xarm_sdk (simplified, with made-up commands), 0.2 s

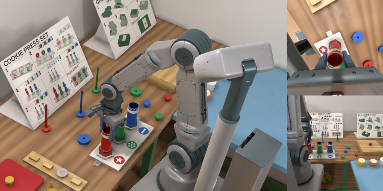R 369 38 117, 0 0 -100, 98 -20 0, 44. Base. Camera -344 1019 1367, 39 -65 -65, -78 -61 13
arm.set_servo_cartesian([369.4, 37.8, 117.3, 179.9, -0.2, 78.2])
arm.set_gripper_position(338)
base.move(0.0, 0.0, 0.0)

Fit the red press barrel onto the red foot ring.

arm.set_servo_cartesian([369.4, 37.9, 110.6, 179.9, -0.2, 78.2])
arm.set_gripper_position(292)
